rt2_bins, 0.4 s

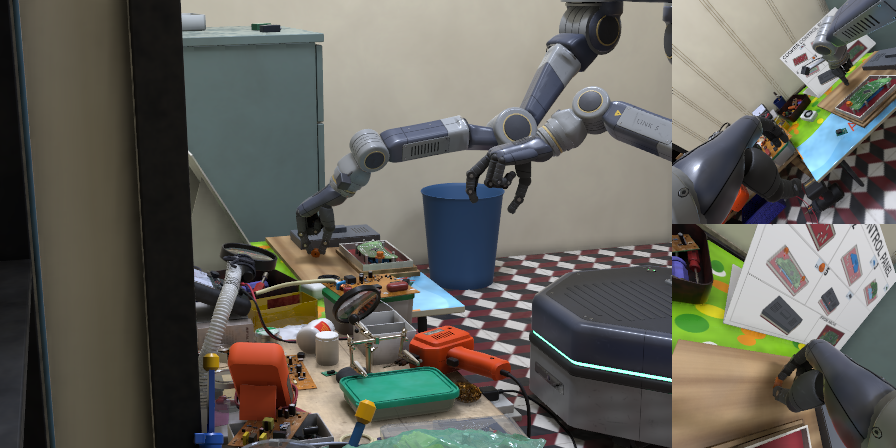R 693 -187 362, -3 -8 -100, 88 -47 1, 2, tips 15 34 125, 16 59 126, 7 44 68, -10 41 60, -22 40 54. L 430 132 508, 30 -7 -95, -93 20 -31, 57, tips 15 -10 124, 23 -83 125, 6 -83 125, -10 -41 66, -21 -39 59. Base. Camera 1129 1888 903, -22 -95 -23, -97 23 -2

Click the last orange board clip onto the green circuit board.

0 125 125 126 65 147 185 255 128 128 128 128 128 128 128 128 128 128 128 128 128 128 128 128 128 128 128 128 128 102 128 128 128 128 128 128 128 128 128 128 128 128 128 128 128 128 128 128
